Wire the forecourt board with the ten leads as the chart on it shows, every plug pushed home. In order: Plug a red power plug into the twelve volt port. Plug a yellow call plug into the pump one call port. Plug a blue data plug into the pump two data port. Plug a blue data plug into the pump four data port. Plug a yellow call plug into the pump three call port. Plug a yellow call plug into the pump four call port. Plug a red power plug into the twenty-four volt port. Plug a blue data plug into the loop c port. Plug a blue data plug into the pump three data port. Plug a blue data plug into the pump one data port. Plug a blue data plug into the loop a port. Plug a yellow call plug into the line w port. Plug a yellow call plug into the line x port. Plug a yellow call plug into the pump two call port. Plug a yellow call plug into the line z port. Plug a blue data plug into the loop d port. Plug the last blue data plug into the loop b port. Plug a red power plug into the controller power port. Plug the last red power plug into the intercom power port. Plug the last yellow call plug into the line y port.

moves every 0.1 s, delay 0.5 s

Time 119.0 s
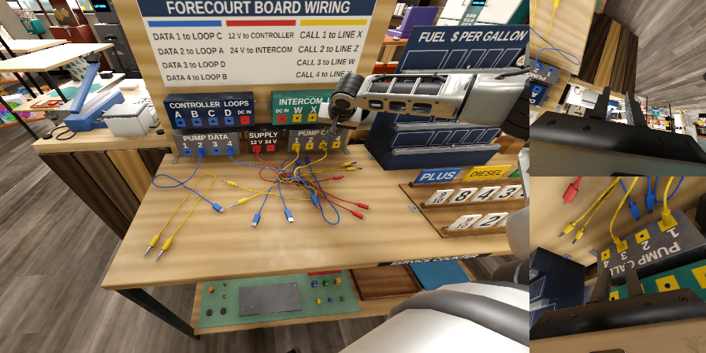C544 R557584393518581556405499532025e596528310 L383562292475576559408500461027e376552198 E477543

R517504487498519502500
R513509490497519502500
R508515494497519502500e491499506
R505519496498519502500e488502509
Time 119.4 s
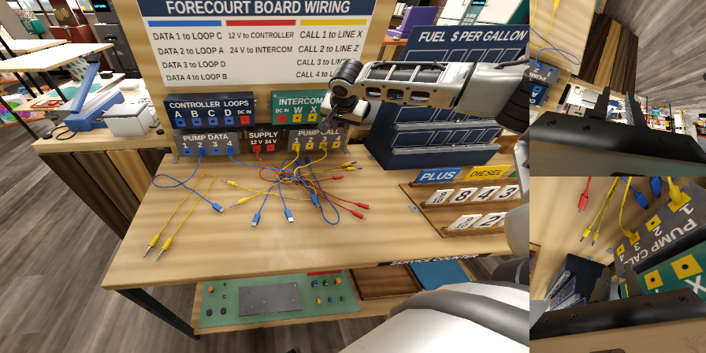C544 R563581389531583545418500557025e594526312 L383562292475576559408500461027e376552198 E477543

R502521498499518502500e487507510
R500524499499518503500e486509510
R500525500499519503500e484509510
R500524500499519503500e484509509
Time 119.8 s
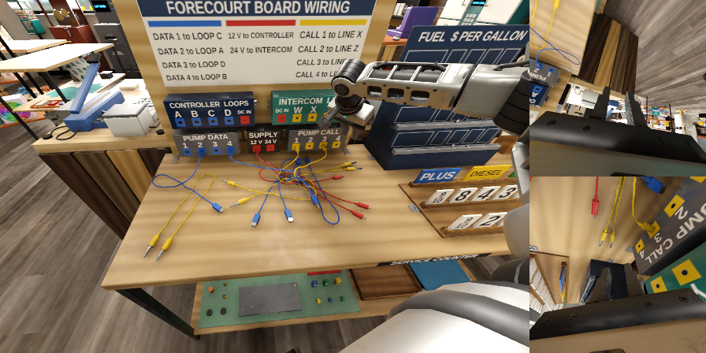C544 R569583384540586532438500578025e594527312 L383562292475576559408500461027e376552198 E477543

R500524500499518503500
R501523500499516503500
R503521500499513503500
R505516500500510502500
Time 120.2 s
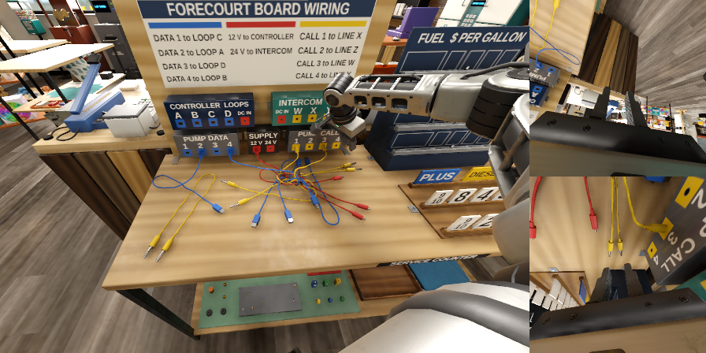C544 R570594383544588518462500593025e589530316 L383562292475576559408500461027e376552198 E477543

R505512500500506501500
R504507500
R503503500
hold
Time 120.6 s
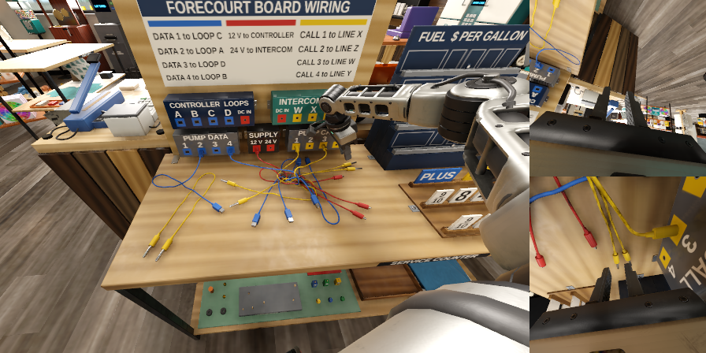C544 R570602383543590506485500599025e582534320 L383562292475577559408500461027e376552198 E477543

hold
R500500500
hold
hold
